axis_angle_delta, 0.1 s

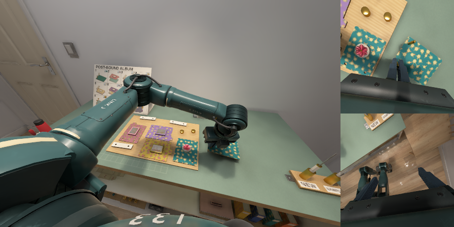R 304 -373 251, 0 0 -100, 0 -100 0, 110. L 474 40 53, 26 16 -95, 50 -86 -1, 6. Base. Head 29 36. Camera 106 42 452, 71 39 -59, 49 -87 0

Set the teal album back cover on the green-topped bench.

right position: 0.0 0.0 0.0
left position: -0.3 -0.7 -2.1; rotation: -0.89 -0.34 -0.31 0.3; gripper: 0.0
base: 0.0 0.0 0.0
